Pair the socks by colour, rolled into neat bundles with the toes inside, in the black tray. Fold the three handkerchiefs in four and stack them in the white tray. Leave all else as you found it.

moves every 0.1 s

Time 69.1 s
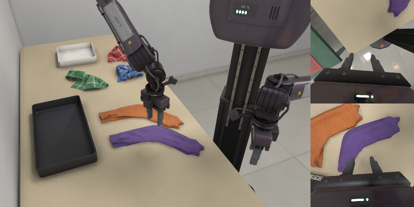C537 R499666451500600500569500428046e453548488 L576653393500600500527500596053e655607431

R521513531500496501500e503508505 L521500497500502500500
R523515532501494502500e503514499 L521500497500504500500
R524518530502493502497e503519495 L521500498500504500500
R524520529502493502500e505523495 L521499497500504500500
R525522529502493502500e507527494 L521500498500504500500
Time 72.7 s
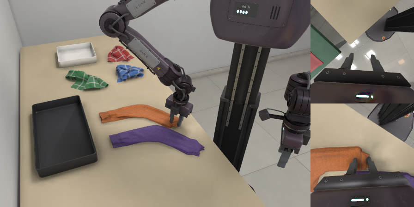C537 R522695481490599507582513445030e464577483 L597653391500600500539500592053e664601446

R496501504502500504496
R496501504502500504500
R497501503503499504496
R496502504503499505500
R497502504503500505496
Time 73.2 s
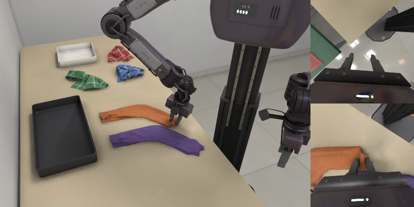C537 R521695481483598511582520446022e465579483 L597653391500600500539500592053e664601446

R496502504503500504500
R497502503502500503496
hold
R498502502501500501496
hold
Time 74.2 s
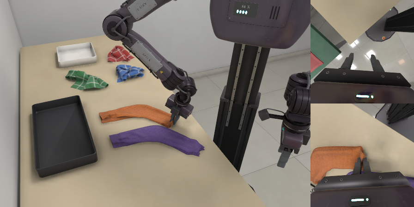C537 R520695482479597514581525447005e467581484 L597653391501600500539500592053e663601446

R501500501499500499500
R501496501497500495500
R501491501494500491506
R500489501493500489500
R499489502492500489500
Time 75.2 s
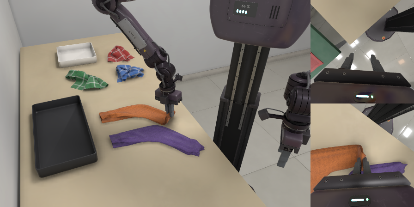C537 R516687485514599491582483446005e458559496 L597653391501600500539500592053e663601446

R491495507491500486500
R491497507491500487500
R492500507491500488500
R491502507492500488500
R491504508492500487500
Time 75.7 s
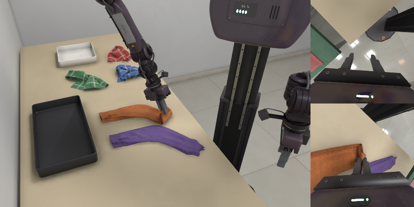C537 R510686489537589475575455451005e457554499 L597653391501600500539500592053e663601446

R490506508491500487500
R491506507492500488500
R496503504495500493500
R500501502
hold
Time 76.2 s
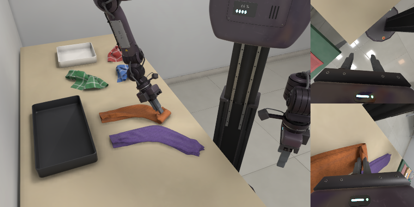C537 R506689492551579466566438457005e459560499 L597653391501600500539500592053e663601447

hold
hold
hold
hold
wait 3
R499502502500500499500
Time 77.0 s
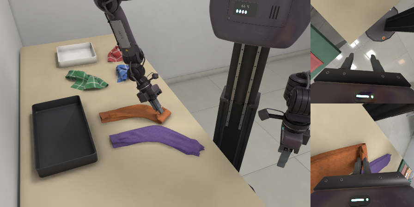C537 R506689492551579466566438457005e459560499 L597653391501600500539500592053e663601447

R497505503
R496505503499500499500
R496504503499500499500
R497503503499500499500
R498501502499500499510
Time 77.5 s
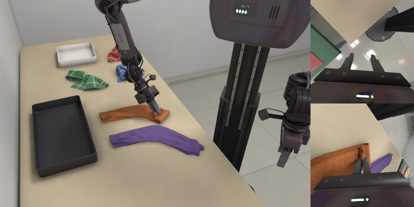C537 R504692493553577465564436457005e460563498 L597653391501600500539500592053e663601447

R499499501499500499506
R499498501500500500517
R500497502
R500496502
R500497501
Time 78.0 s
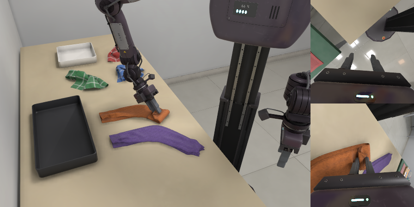C537 R503691494554577465564436458022e460562499 L597653391501600500539500592053e663601447

R500497501
R499498501
R499498501
R497496502
R496493504500500501500
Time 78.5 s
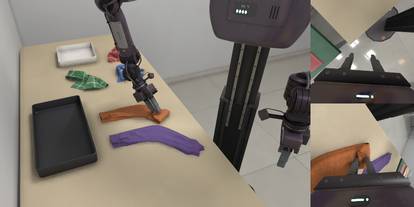C537 R502689494554577465564436458022e459561499 L597653391501600500539500592053e663601447

R494491506501500502500
R493490506
R494490505501500501500
R497490503501500502504
R498491502504500506500
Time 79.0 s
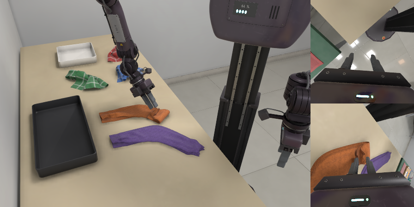C537 R498684497551579466566439456022e458554501 L597653391501600500539500592053e663601447

R499492502507500510509
R501493500508500512500
R503492499508500513513
R504492498508500512500
R505492498508500512518
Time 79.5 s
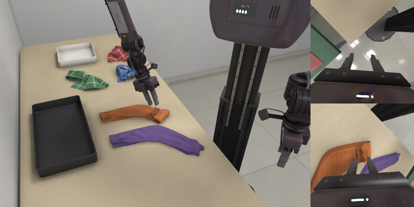C537 R498681497534591477576459450029e457543504 L597653391501600500539500592053e663601447

R507492496508500512500
R509492495507500512500
R506494497505500507500
hold
hold
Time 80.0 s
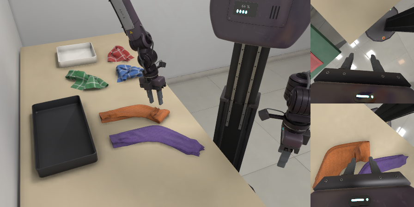C537 R501677495517598489581479446040e457540505 L597653391501600500539500592053e663601446

hold
R507504497503500506500
R513508493507500511500
R515509491508500512500
R513509492508500513500
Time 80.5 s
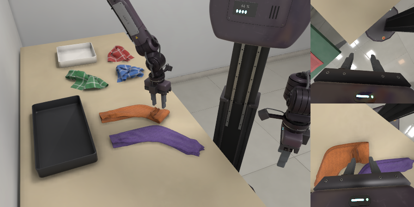C537 R505680492505600497583494445040e457548502 L597653391501600500539500592053e663601447

R511509494508500513500
R508509496508500512500
R504509499509500512500
R502509500508500512500
R501509500505500508500
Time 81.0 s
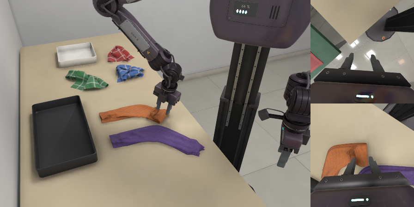C537 R508685490482598512581522446040e459564494 L597653391501600500539500592053e663601446

R501510500
R501511500
R501511501
R501510501
R501509501
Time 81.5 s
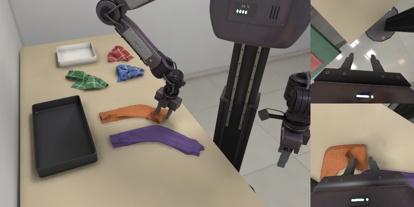C537 R508691490479597514581525446040e461570492 L597653391501600500539500592053e663601446

R501508500
R501506500500500500497
R500503501500500501500
R499501502501500502500
R498501503502500503500
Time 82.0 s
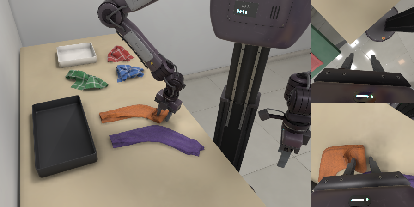C537 R508694490479597514580526447040e462572492 L597653391500600500539500592053e663601446

R497501503503500504500
R497501504503500505497
R496501504503500505500
R496502505504500506497
R495502505504500507500e507512498
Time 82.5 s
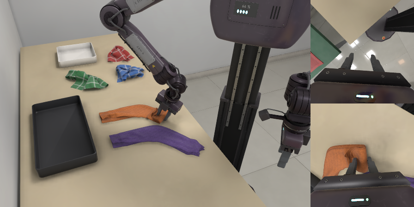C537 R507693490471594519578535448032e464575492 L597653391500600500539500592053e663601447

R496502505505500507497e509514499
R495502506506500509500
R495503505507499511497
R493503506508499512500
R495503505506500509497
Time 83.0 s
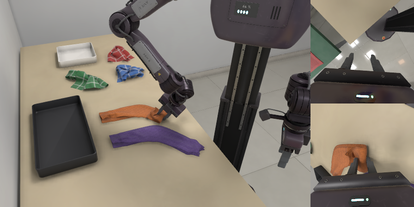C537 R507693491458587527572550452026e472584496 L598653390500600500539500592053e664601446

R494504506504500506500
R495504504502500503497
hold
R496503503501500501497
hold
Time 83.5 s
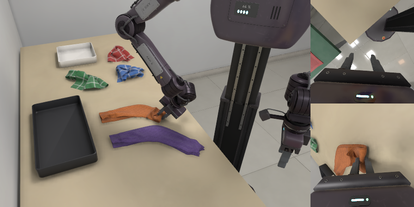C537 R506693492453582531569557454016e476587498 L598653391500600500539500592053e663601446

R497502503500500501497
hold
R499502501500500500497
hold
R500501501500500500497
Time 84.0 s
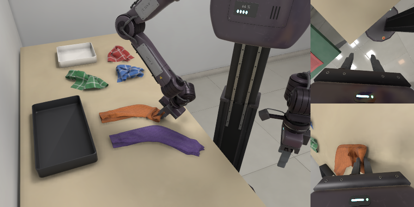C537 R506694492452582532568557455010e476587498 L597653391500600500539500592053e663601446

hold
hold
hold
hold
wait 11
R501498499496500494500
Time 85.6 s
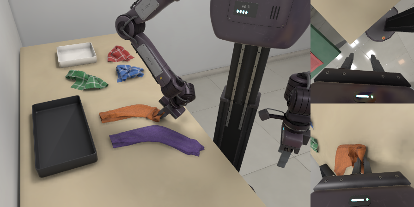C537 R505694492452582532568557455008e476587498 L597653391500600500539500592053e663601446

R501495499492500489500
R501493500491500487500
R501493501492500487500
R501493502492500487500
R501493503492500487500
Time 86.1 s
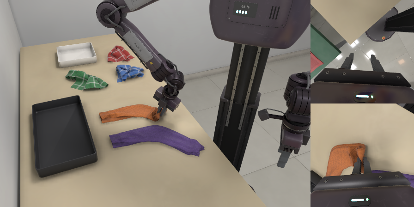C537 R505690492475595517579531448007e462571490 L597653391501600500539500592053e663601446

R500494502492499487500
R499494501492498487500
R499494501492498487500
R498494502492498488500
R497495503491498488500
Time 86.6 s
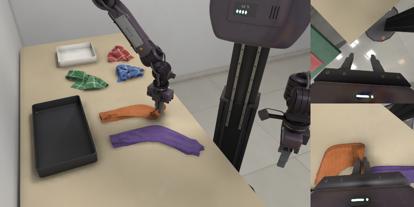C537 R504687493498600502585503448007e457557496 L597653391501600500539500592053e663601446

R496495503492498487500
R496495503492498487500
R496495503492498487500
R496496504492498487500
R496497503492498487500
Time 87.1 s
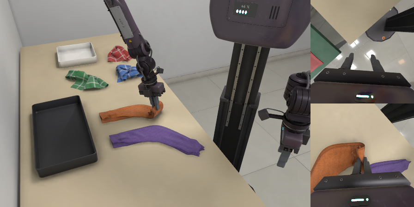C537 R501685495523596487584474453007e457548501 L597653391501600500539500592053e663601446

R496498504493497487500
R495499504493496486500
R494500504493496486500
R494501504493496486500
R494502504494496486500
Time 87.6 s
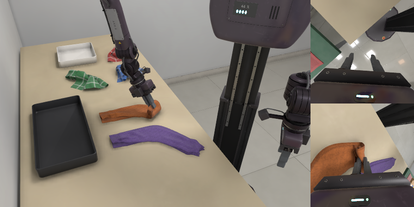C537 R497685497548585478577447464007e457549501 L597653391501600500539500592053e663601446

R493502504494496486500
R492502504493497486500
R491503504493497486500
R490506504494496486500
R490507505495495487500
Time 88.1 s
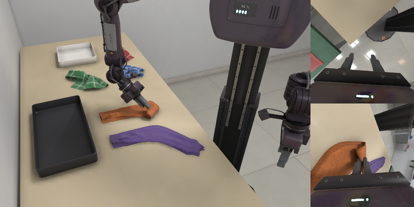C537 R492687499569568473563426476007e459562498 L597653391501600500539500592053e663601447

R495504504497497492500
hold
hold
hold
hold
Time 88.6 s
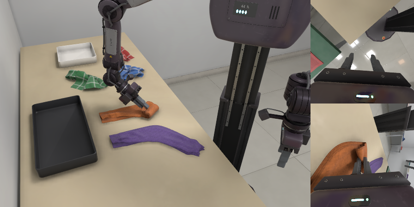C537 R490688500574562474558421479007e462568498 L597653391501600500539500592053e663601447

R499502501
R498504502
R499503502
R499502501500500500504
R499500500
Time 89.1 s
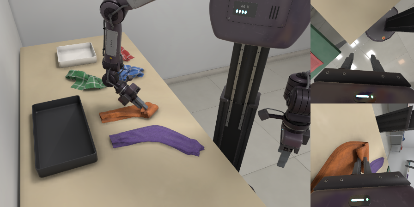C537 R489690500574562473558421479007e463570498 L597653391501600500539500592053e663601447

R499498501500500500515
R499496501
R500496501
R500497501
R500498501
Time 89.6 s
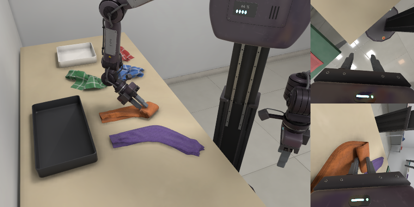C537 R488689500574562474558421479022e463569498 L597653391501600500539500592053e663601447

R499498501
R499497501
R497497502500500502500
R494496503501500504500
R492493503502500504500
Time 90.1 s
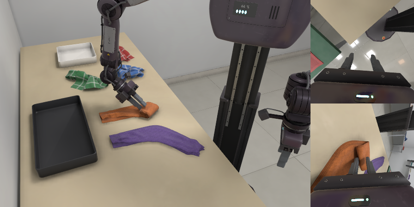C537 R485687501572565474561424478022e462567499 L597653391501600500539500592053e663601447

R491491504502500504500
R492491504501500504500
R494492502501500506505
R497492502503498510500
R499492501504496513511
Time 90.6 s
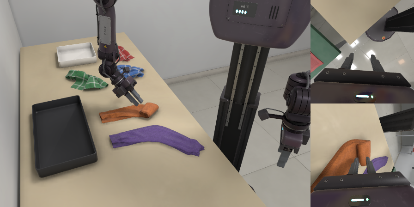C537 R482683503565573477569432477022e457556499 L597653391501600500539500592053e663601447

R502492501504495515500
R504492501504495516517
R506492500504495516500
R507492498504495516505
R509491497504495516500
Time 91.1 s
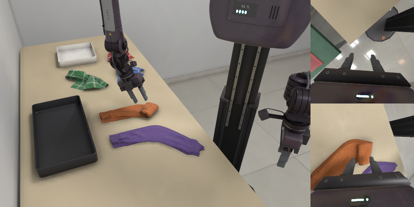C537 R484679502539592489589460480044e457539505 L597653391501600500539500592053e663601447

R510491496504495516506
R512490496504495516500
R513490496504496514500
R508494497502498509500
R503498499
